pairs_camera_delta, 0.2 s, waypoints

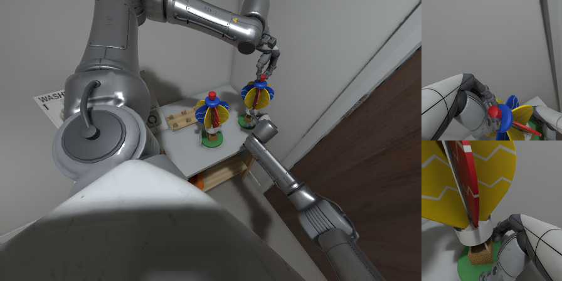R 229 -108 782, -36 -3 93, 84 -45 31, 70, tips 12 10 134, 26 95 136, 10 97 135, -11 44 70. L 219 -272 593, -2 59 81, -84 43 -33, 19, tips 16 -33 134, 26 -68 136, 7 -68 135, -11 -47 60. Base. Head 43 54. Camera 1360, 0 -59 -81

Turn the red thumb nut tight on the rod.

R: position x=+2 y=+8 z=+10 rotation rx=-0.4 ry=+0.5 rz=-0.1 grip=+2 thumb thumb_x=+0 thumb_y=-3 thumb_z=+0 index index_x=+0 index_y=+0 index_z=+0 middle middle_x=-3 middle_y=-2 middle_z=+1 ring ring_x=+0 ring_y=+0 ring_z=+0 | L: position x=+0 y=-2 z=+3 rotation rx=-0.6 ry=+14.0 rz=+18.3 grip=-15 thumb thumb_x=+0 thumb_y=-15 thumb_z=-4 index index_x=-1 index_y=+9 index_z=-2 middle middle_x=+0 middle_y=+6 middle_z=-2 ring ring_x=+0 ring_y=+0 ring_z=+0
